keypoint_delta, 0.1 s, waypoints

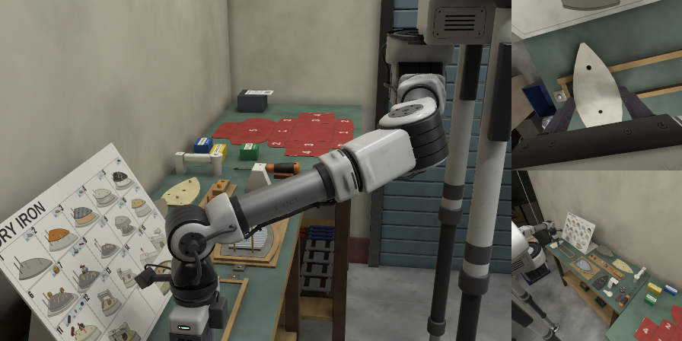R -103 573 681, 0 100 0, 18 0 98, 81. Base. Camera 1399, -1 36 93, 100 3 0

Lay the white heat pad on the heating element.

R501484508501500506499498497 B500500500
